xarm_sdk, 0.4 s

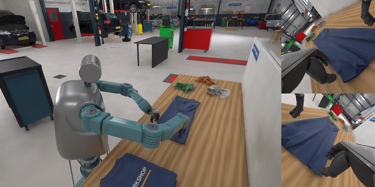R 635 -216 872, 1 1 -100, 75 66 1, 40, tips 15 19 124, 21 74 125, 4 74 126. L 516 -30 876, 0 1 -100, -86 -52 -1, 40, tips 15 -19 124, 21 -75 126, 4 -74 125. Base. Camera 104 -926 1623, 29 84 -45, 94 -34 -3
right.set_servo_cartesian([635.0, -216.4, 871.8, 179.5, -0.1, 131.6])
right.set_gripper_position(354)
right.move_thumb(15.3, 19.2, 124.2)
right.move_index(20.9, 74.0, 125.4)
right.move_middle(3.7, 74.4, 125.5)
left.set_servo_cartesian([516.2, -29.7, 876.1, -179.5, 0.4, -58.9])
left.set_gripper_position(356)
left.move_thumb(14.8, -19.3, 124.1)
left.move_index(20.8, -74.6, 125.6)
left.move_middle(4.3, -74.5, 125.4)
base.move(0.0, 0.0, 0.0)

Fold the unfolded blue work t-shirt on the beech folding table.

right.set_servo_cartesian([643.3, -206.8, 839.1, 178.6, 0.1, 135.3])
right.set_gripper_position(355)
right.move_thumb(15.4, 19.0, 124.2)
right.move_index(20.8, 74.1, 125.4)
right.move_middle(3.8, 74.5, 125.5)
left.set_servo_cartesian([524.5, -55.8, 838.3, -178.4, -0.1, -52.8])
left.set_gripper_position(357)
left.move_thumb(14.9, -19.1, 124.1)
left.move_index(20.8, -74.7, 125.6)
base.move(0.1, 0.2, 0.0)
